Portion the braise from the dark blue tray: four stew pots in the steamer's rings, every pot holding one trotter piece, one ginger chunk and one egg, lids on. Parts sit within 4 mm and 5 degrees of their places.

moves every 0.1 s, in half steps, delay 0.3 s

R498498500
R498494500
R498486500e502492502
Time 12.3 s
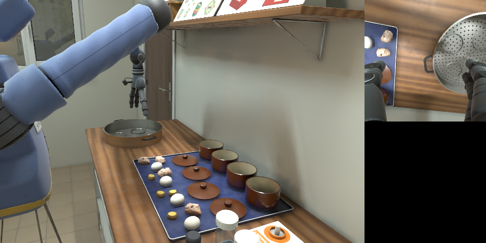C517 R446589598500600500454500589152t500408677i515590678m485590678e475482495

R498474500e502478502
R498462502e502466502
R496452499e500460502
R496442499e498456500
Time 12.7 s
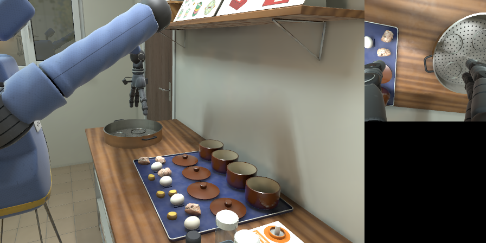C517 R446588598499600500454500589152t500408677i515590678m485590678e475481495

R498446500e500458500
R498454500e502462502
R498460500e501462504
R498456502e499460504
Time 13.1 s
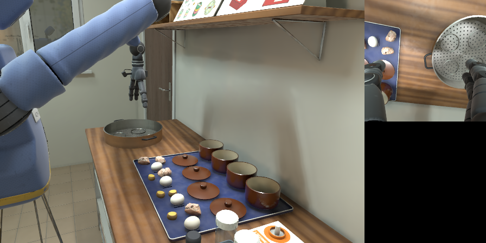C517 R445577598500600500454500589152t500408677i515590678m485590678e475472494

R498454502e500460502
R496456499e502464502
R496458499e502464502
R498460500e502464502
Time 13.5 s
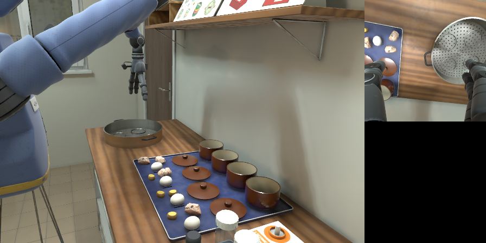C517 R446568598499600500454500589152t500408677i515590678m485590678e475463494

R498460500e502464502
R498458500e502464502
R498456500e502462502
R496456499e502462502
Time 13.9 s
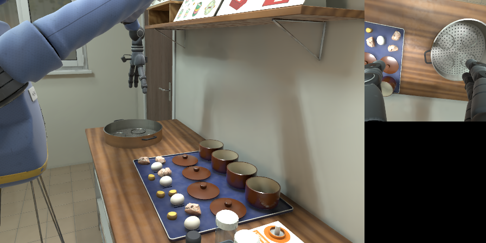C517 R446560598499600500454500589152t500408677i515590678m485590678e475454494

R496458499e502462502
R498458500e502462502
R498460500e501464504
R498470502e503472505
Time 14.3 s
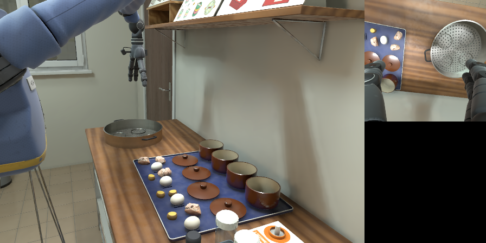C517 R445551598499600500454500589152t500408677i515590678m485590678e475445494

R496484501e503486505
hold
hold
hold
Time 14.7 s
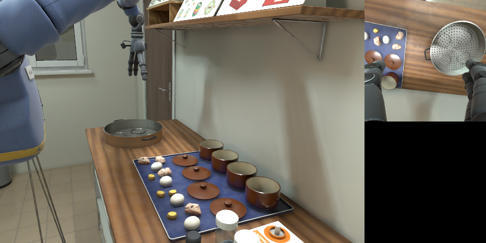C517 R446544598499600500454500589152t500408677i515590678m485590678e475437495

hold
hold
B499505505
R498498500 B498516519
B495531536
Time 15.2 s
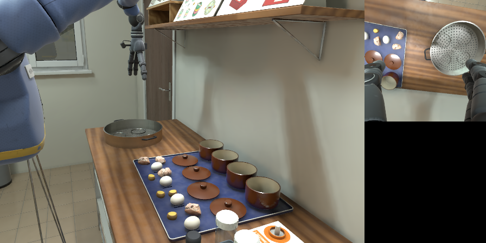C517 R446544598499600500454500589152t500408677i515590678m485590678e475437495

B492543550
B491550558
B491551558
B492545551
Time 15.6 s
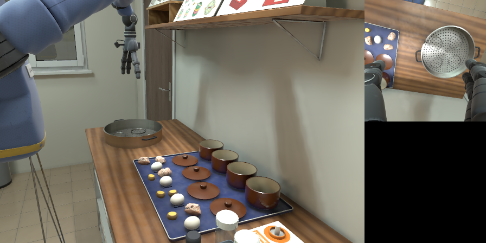C517 R431544612499600501448499585152t500408677i515590678m485590678e469437508

B494534539
B497518522
hold
hold
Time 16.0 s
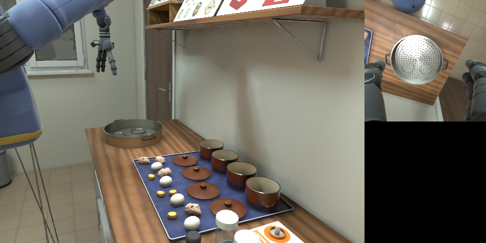C517 R391545642500600499435500576152t500408677i515590678m485590678e447437544

hold
hold
hold
hold
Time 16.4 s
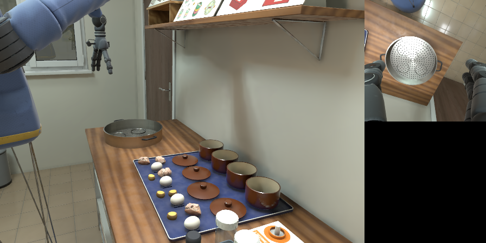C517 R388544643499600500433499575152t500408677i515590678m485590678e442437551

hold
hold
R523518486500496500500t500505500i500495500m500495500e507488487
R546540477500492500500e521488476
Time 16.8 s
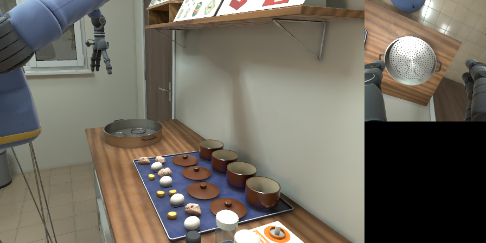C517 R386544645500600500433500575152t500408677i515590678m485590678e441437552

R566554467500490500500e545508470
R573562462500490500500t500504500i500496500m500496500e559528469
R578564461500488500500t500504500i500496500m500496500e564532468
R578564461500488500500t500505502i500496501m500496501e559532469
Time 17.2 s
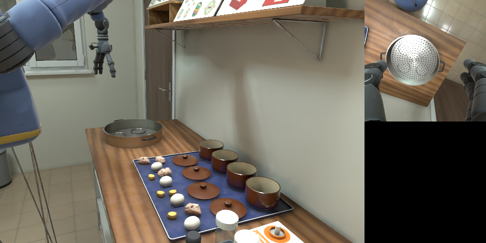C517 R393550641500600500431500572150t500413677i515585678m485585678e443435549

R575564462500488500500t500501500i500499500m500499500e561538470
R575564462500488500500t500506502i500495501m500495501e566550469
R577564465500488498500t500516503i500487503m500487503
R577566463500488498500t500502500i500499500m500499500
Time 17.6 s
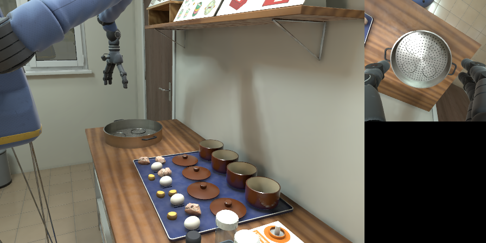C517 R410564633499600500425500566141t500417678i515581679m485581679e455440542

R575564464500488500500t500494497i500505498m500505498
R575564462500488500500
R575564462500488498500t500494498e541534468
R575564464500488498500e537532471
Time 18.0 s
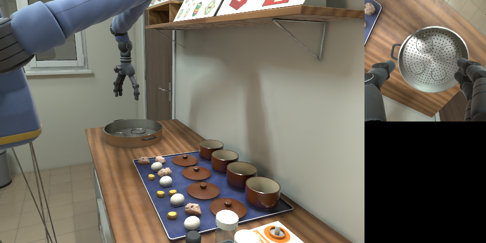C517 R427578626499600500419499559127t500426679i515575680m485575680e468449535

R577564463500488498500e537534469
R577564463500488500500e539538467
R578562461500488500500e537538467
R579560463500490498500e536536466
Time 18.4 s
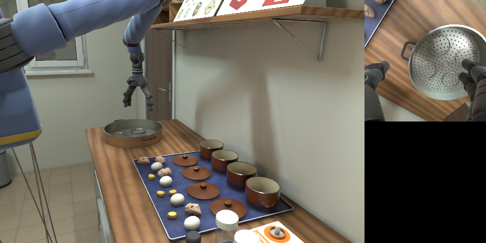C517 R444593618499600500414500551142t500417676i515582678m485582678e477456528

R584554460500490498500e534534462
R588542459500488498500e538538453
R590526457500488498500e547552440
R593518454500488498500e548554434
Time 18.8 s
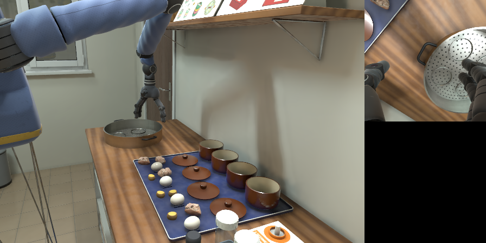C517 R461606610499600500410499544143t500417677i515582678m485582678e485463520

R598510453500488498500e537532438
R597506455500488500500e533530439
R595502456500488500500e531534441
R595504454500488498500
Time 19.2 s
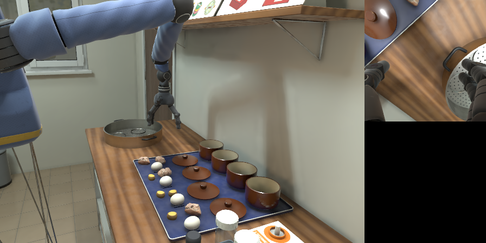C517 R481612600499600500407499536143t500417677i515582678m485582678e494472508

R597502455500488498500
R597502455500490498500e522536453
R597502455498490498500e519536455
R596506452498488498500e513524466
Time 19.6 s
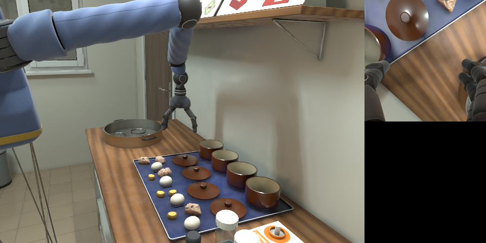C517 R502614591499600500404499527143t500417677i515582678m485582678e500477495

R597502455500488498500e512526470
R593502456500488498500e514534464
R582502460500490498500
R564500468500492498500
